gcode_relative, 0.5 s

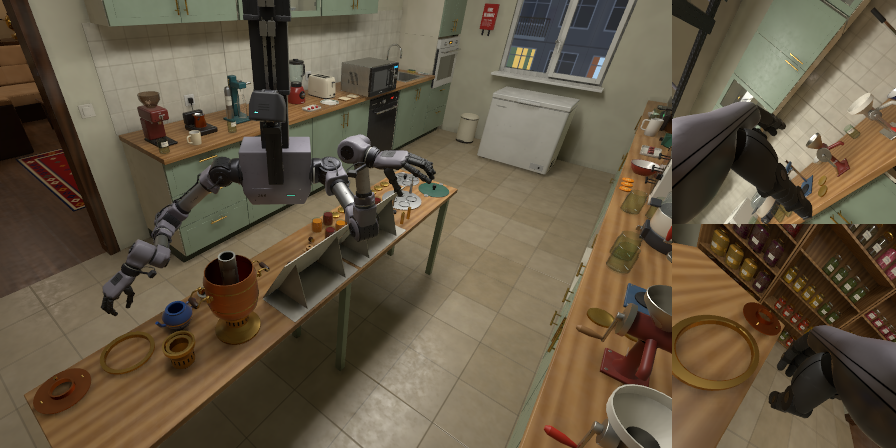R 461 -556 110, 4 -12 -99, 73 -67 12, 31, tips 15 24 124, 23 70 125, 5 70 125, -11 40 66, -27 38 59. L 511 433 624, 27 67 -69, -50 -51 -69, 96, tips 15 12 123, 26 -105 124, 5 -106 125, -16 -106 122, -40 -102 103. Base. Camera 1442 101 1117, -83 9 -55, 9 100 4

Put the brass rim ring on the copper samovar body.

T1 G91 G1 X15.1 Y17.7 Z-27.3 A1.0 B-1.2 C18.9 S32.1
